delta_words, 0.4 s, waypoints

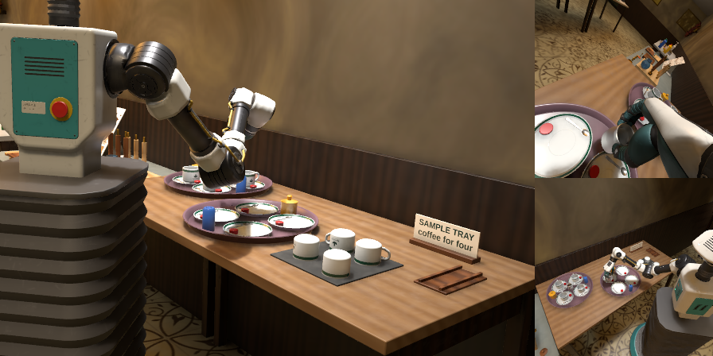R -99 370 1783, 0 100 0, -76 -1 65, 29, tips 15 23 124, 24 67 125, 6 69 126, -10 43 56, -22 42 51. Base. Camera 1320, 1 22 98, 100 -5 0

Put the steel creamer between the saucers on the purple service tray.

R left 1 away 1 tipaway 0 close 15t501511498i500496499m500493498r500500500l501500501 B466503410
